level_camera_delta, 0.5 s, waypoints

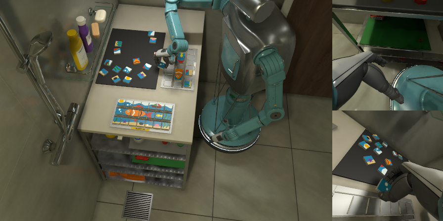R -28 1355 1193, 0 100 0, -85 0 52, 35, tips 15 21 125, 21 72 126, 4 72 126. L 335 1747 939, 24 75 62, 82 -50 29, 96, tips 15 12 123, 21 -106 124, 4 -106 125. Base. Camera 2219, 0 84 54, 100 0 0

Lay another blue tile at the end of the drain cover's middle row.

R577509415500462500485t500511498i500493499m500495499 L500500500 B500500500
